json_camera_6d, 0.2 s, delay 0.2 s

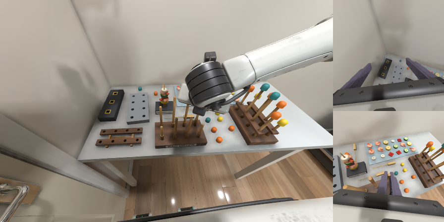R 135 -21 437, 26 9 96, 92 29 -27, 9. L -216 -341 280, -30 20 93, 85 -38 36, 128. Camera 459, 0 -68 -74
{"right": {"position": [0.135, -0.021, 0.437], "rotation": [0.302, -0.953, 0.004, 0.918, 0.290, -0.270], "gripper": 0.009}, "left": {"position": [-0.216, -0.341, 0.280], "rotation": [-0.429, -0.902, 0.050, 0.851, -0.385, 0.357], "gripper": 0.128}}

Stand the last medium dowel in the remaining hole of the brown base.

{"right": {"position": [0.135, -0.011, 0.447], "rotation": [0.302, -0.953, 0.004, 0.918, 0.290, -0.269], "gripper": 0.000}, "left": {"position": [-0.216, -0.341, 0.280], "rotation": [-0.429, -0.902, 0.050, 0.851, -0.385, 0.356], "gripper": 0.128}}
